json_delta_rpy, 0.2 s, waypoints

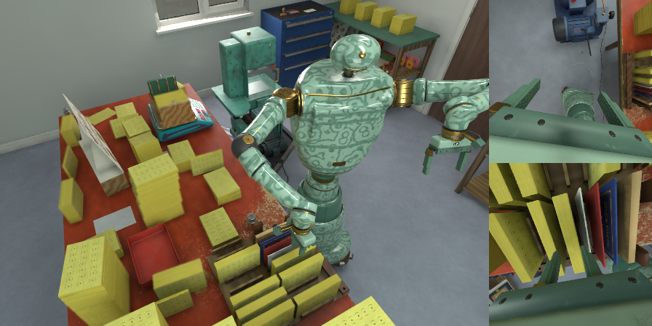R 516 -265 186, 0 0 -100, -94 -35 0, 38. L 408 246 412, 24 0 -97, 1 -100 0, 110. Base. Camera 1086 -472 1156, -73 4 -68, 9 100 -4

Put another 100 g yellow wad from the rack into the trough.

{"right": {"position": {"x": 0.0, "y": 0.5, "z": 0.9}, "rotation": {"roll": 0.1, "pitch": -0.5, "yaw": 0.1}}, "left": {"position": {"x": -0.5, "y": 0.0, "z": 0.2}}, "base": {"forward": 0.2, "left": 0.4, "turn_left": 0.1}}
